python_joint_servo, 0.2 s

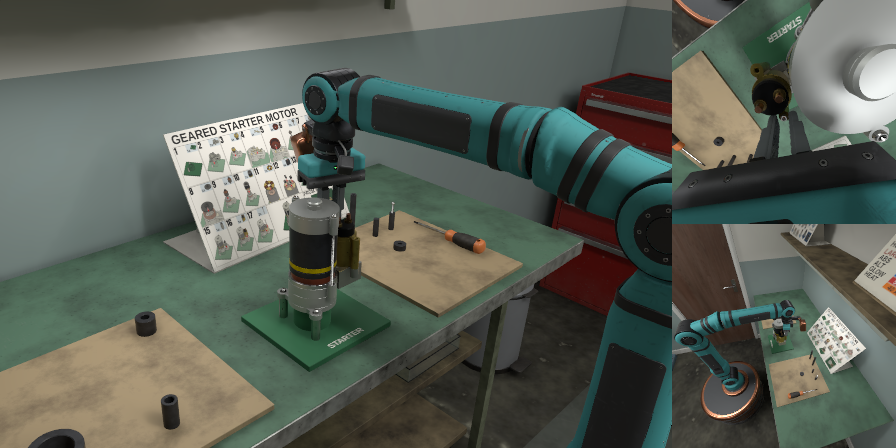R joints 7 -6 97 0 89 18, 595 -66 183, 0 0 -100, 43 90 0, 15. Base. Camera 8 739 654, 52 -73 -44, -80 -59 4
arm.servo_j([0.122, -0.096, 1.690, -0.001, 1.549, 0.321])
arm.gripper.move(0.015)
base.move(0.000, 0.000, 0.000)

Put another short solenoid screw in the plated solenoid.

arm.servo_j([0.123, -0.095, 1.672, -0.001, 1.565, 0.324])
